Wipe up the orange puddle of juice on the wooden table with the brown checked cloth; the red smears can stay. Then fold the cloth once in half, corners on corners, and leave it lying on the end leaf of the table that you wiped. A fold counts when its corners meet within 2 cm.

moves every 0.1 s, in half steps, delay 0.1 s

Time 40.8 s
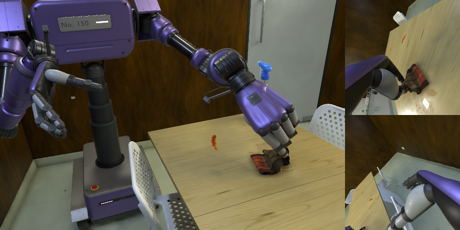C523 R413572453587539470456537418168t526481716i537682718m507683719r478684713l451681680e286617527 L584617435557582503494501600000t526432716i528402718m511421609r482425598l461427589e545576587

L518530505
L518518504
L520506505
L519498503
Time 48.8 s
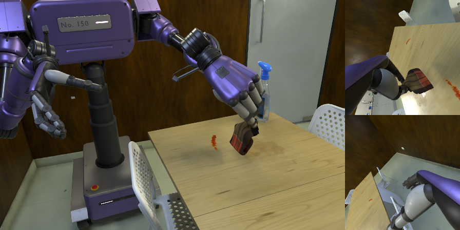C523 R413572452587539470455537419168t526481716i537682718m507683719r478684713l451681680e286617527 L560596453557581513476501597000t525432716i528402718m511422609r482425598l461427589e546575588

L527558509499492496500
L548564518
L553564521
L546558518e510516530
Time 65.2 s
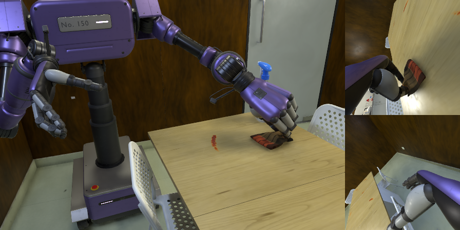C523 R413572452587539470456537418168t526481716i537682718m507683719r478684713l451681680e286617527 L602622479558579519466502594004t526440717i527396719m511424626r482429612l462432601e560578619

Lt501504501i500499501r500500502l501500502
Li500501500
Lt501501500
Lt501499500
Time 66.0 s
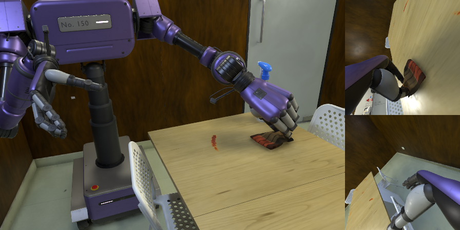C523 R413572452587539470456537418168t526481716i537682718m507683719r478684713l451681680e286617527 L602622479558579519466502594007t526443718i527395720m511424629r482430615l463432604e560578619

hold
Lt501498499
hold
Lt500499500
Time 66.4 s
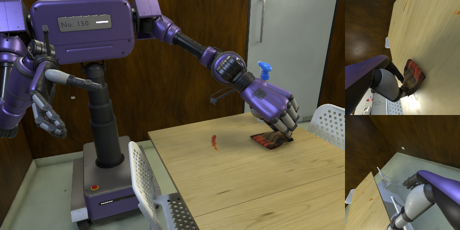C523 R413572452587539470456537418168t526481716i537682718m507683719r478684713l451681680e286617527 L602622479558579519466502594006t527442717i527395720m511424629r482430615l463432604e560579619

L503496503
L505488505
L507486504
hold
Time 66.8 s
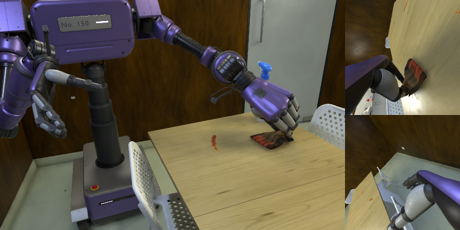C523 R413572452587539470456537418168t526481716i537682718m507683719r478684713l451681680e286617527 L603621480558579519466502594005t527441717i527395720m511424629r482430615l463432604e561578619

hold
hold
Lt500496500i501505500
hold
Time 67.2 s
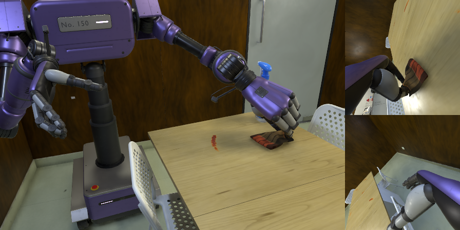C523 R413572452587539470456537418168t526481716i537682718m507683719r478684713l451681680e286617527 L603621480558579519466502594004t527440717i527395720m511424629r482430615l463432604e561578619

Li500505500
Lt499496500i500505500
Li500505500
Lt500496500i501506500
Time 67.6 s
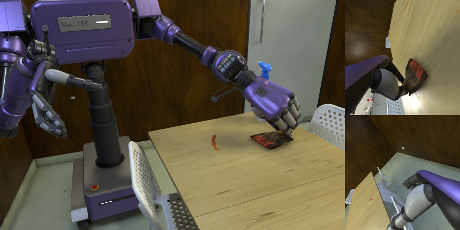C523 R413572452587539470456537418168t526481716i537682718m507683719r478684713l451681680e286617527 L603621480558579519466502594000t526437718i528400720m511424629r482430615l463432604e561578619

Lt500495500i501507500
Lt500494500i501509499
Lt500495499i501508498
Lt501481494i503521493m500500497r500500497l500499497
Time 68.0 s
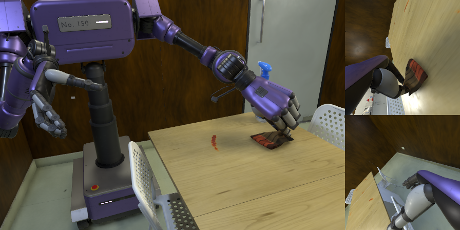C523 R413572452587539470456537418168t526481716i537682718m507683719r478684713l451681680e286617527 L603621480558579519466502594000t526436719i528403721m511424629r482430615l463432604e561578619

Lt503468488i506533487m500501494r500500495l501500495
Lt504461485i508540483r500500495l501499495
Li507540483m500500494r500500495l501499496
Lm500500494r500499495l501499496
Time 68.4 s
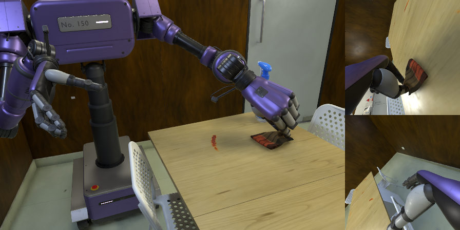C523 R413572452587539470456537418168t526481716i537682718m507683719r478684713l451681680e286617527 L603620480558579519466502594000t527434718i528405721m511425624r483430610l463431599e561578619

Lm500500494r500499495l501499496
Lm500500495r500499495l501499496
Lm500500495r500499495l500499496
Lm500500495r500499495l500499496
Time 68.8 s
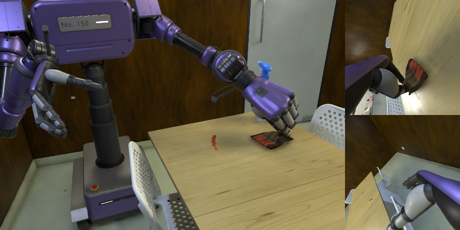C523 R413572452587539470456537418168t526481716i537682718m507683719r478684713l451681680e286617527 L603620480558579519466502594000t527434718i530405721m511424616r483429604l463429594e561578619

Lm500499496r499499496l500499496
L499492502m500498497r499498497l500499497
L496476501m500498498r499498498l500498498
L494460500m500498498r500497498
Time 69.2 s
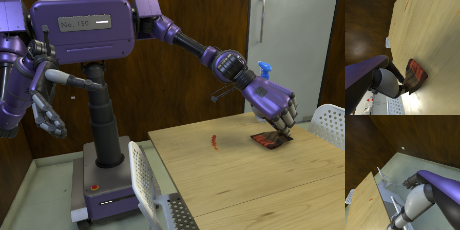C523 R413572452587539470456537418168t526481716i537682718m507683719r478684713l451681680e286617527 L603620480558579519466502594000t527434718i530405721m511423611r483428599l462428590e561578619

L489452499
L485454498
L481458497r499499499
L481466497
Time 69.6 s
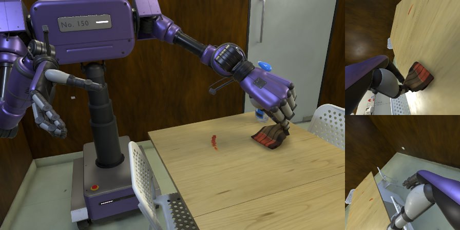C523 R413572452587539470456537418168t526481716i537682718m507683719r478684713l451681680e286617527 L601610479558579519466503594000t527434718i530405721m511421610r483425598l462426589e562576617

L489480497
hold
L501500502
L499498502
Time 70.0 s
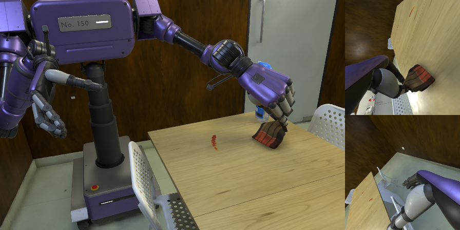C523 R413572452587539470456537418168t526481716i537682718m507683719r478684713l451681680e286617527 L599607478558579519466502594000t527434718i530405721m511421610r482425598l461426589e561575615

hold
hold
hold
L499498502
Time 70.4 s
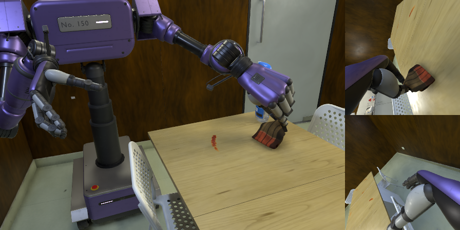C523 R413572452587539470456537418168t526481716i537682718m507683719r478684713l451681680e286617527 L599607478558579519466502594000t527434718i530405721m511421610r482425598l461426589e561575615

hold
hold
hold
L489460499
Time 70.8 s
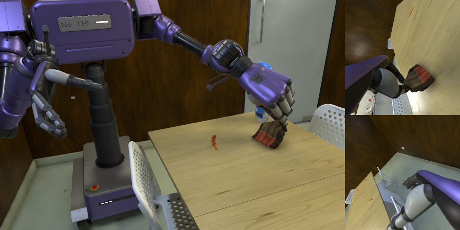C523 R413572452587539470456537418168t526481716i537682718m507683719r478684713l451681680e286617527 L598607478558579519466502594000t527434718i530405721m511421610r482425598l461426589e561575615

L480424495
L473402493
L471406493e491468442
L471410493500500500500e491468442
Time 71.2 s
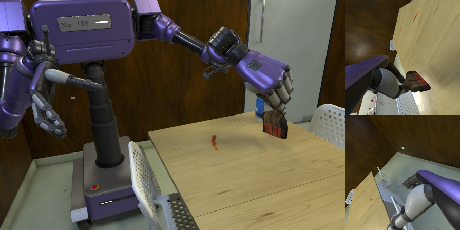C523 R413572453587539470456537418168t526481716i537682718m507683719r478684713l451681680e286617527 L594592477558579518467503594000t527434718i530405721m511421610r482425598l461426589e561571611

L471410493499500498500e489470445
L466408499497500497500
L464410504495500497500
L461414511495500497500
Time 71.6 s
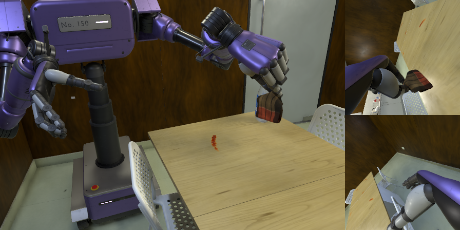C523 R413572452587539470456537418168t526481716i537682718m507683719r478684713l451681680e286617527 L588574476560578516467506594000t527433718i530405721m511421610r482425598l461426589e562565604

L460416513496500495500
L459414515496502495500
L457416518495502497500
L458424522495500497500
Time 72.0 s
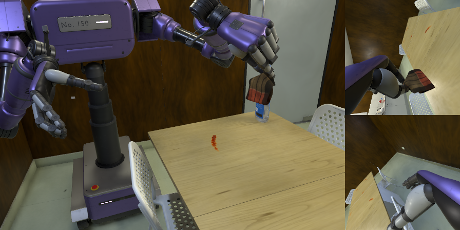C523 R413572452587539470456537418168t526481716i537682718m507683719r478684713l451681680e286617527 L579556478563577511469512594000t527433718i530405721m511421610r482425598l461426589e562561601

L462436519e491476465
L476462511502498499500
L493482506502498499500
hold
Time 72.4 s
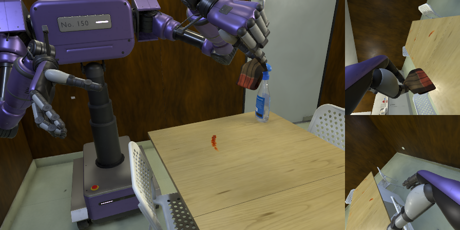C523 R413572452587539470456537418168t526481716i537682718m507683719r478684713l451681680e286617527 L573545480565576509470515594000t527433718i530405721m511421610r482425598l461426589e562556597

hold
hold
hold
hold
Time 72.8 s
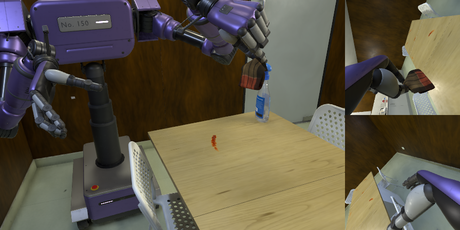C523 R413572452587539470456537418168t526481716i537682718m507683719r478684713l451681680e286617527 L573545481565576509470514594000t527433718i530405721m511421610r482425598l461426589e562556597

hold
hold
hold
hold
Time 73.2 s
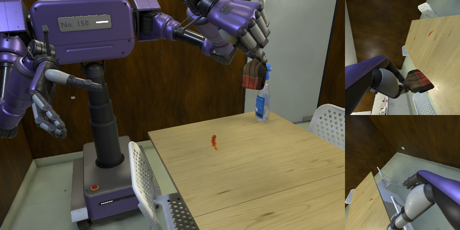C523 R413572452587539470456537418168t526481716i537682718m507683719r478684713l451681680e286617527 L573545481565576509469514594000t527433718i530405721m511421610r482425598l461426589e562556597

hold
hold
hold
L501430502
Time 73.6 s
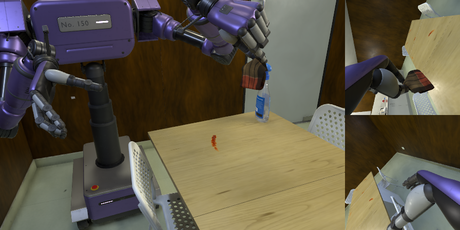C523 R413572452587539470456537418168t526481716i537682718m507683719r478684713l451681680e286617527 L573545481565576509469514594000t527433718i530405721m511421610r482425598l461426589e562556597

L499386502
L494466502
L494608502
L506650500e498578544
